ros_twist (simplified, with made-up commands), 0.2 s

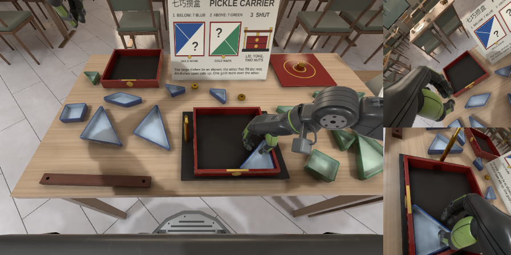R 331 -193 52, -14 -6 -99, 62 77 -14, 18, tips 15 30 124, 24 63 125, 7 63 125, -10 40 66, -22 39 59. L 513 264 327, 0 0 -100, -100 0 0, 8, tips 16 -36 122, 23 -60 124, 6 -60 124, -10 -40 64, -21 -39 58. Base. Head 0 55. Camera 94 -1 499, 57 0 -82, 0 -100 0

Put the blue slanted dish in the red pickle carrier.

right_twist: {linear: {x: -0.001, y: -0.015, z: 0.158}, angular: {x: 0.01, y: 0.01, z: -0.05}}
right_gripper: {position: 0.018}
right_thumb: {thumb_x: 0.000, thumb_y: 0.000, thumb_z: 0.000}
right_index: {index_x: 0.000, index_y: 0.000, index_z: 0.000}
right_middle: {middle_x: 0.000, middle_y: 0.000, middle_z: 0.000}
right_ring: {ring_x: 0.000, ring_y: 0.000, ring_z: 0.000}
right_little: {little_x: 0.000, little_y: 0.000, little_z: 0.000}
left_twist: {linear: {x: 0.010, y: 0.002, z: -0.157}, angular: {x: 0.00, y: 0.04, z: -0.09}}
left_gripper: {position: 0.018}
left_thumb: {thumb_x: 0.000, thumb_y: 0.000, thumb_z: 0.000}
left_index: {index_x: 0.000, index_y: 0.000, index_z: 0.000}
left_middle: {middle_x: 0.000, middle_y: 0.000, middle_z: 0.000}
left_ring: {ring_x: 0.005, ring_y: 0.000, ring_z: 0.001}
left_little: {little_x: 0.000, little_y: -0.005, little_z: 0.003}
cmd_vel: {linear: {x: 0.000, y: 0.000}, angular: {z: 0.00}}
head: {pan: 0.00, tilt: 0.00}
